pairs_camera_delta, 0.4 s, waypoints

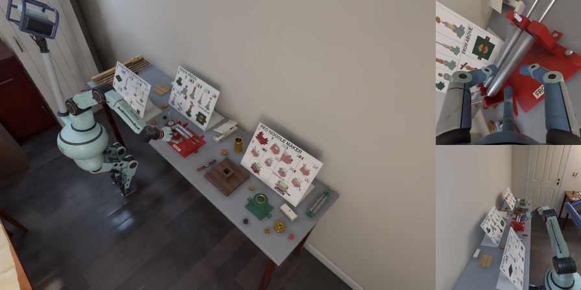R -247 -70 1755, 61 -4 80, -40 85 34, 45, tips 0 -30 147, 26 15 147, -26 15 147. Base. Camera 1396, -2 -65 -76

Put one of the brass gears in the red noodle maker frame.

position x=-5 y=-47 z=-32 rotation rx=-15.6 ry=-6.4 rz=+2.2 grip=-1 thumb thumb_x=+0 thumb_y=+0 thumb_z=+0 index index_x=+0 index_y=+0 index_z=+0 middle middle_x=+0 middle_y=+0 middle_z=+0 | base forward=+0 left=+0 turn_left=+0.0
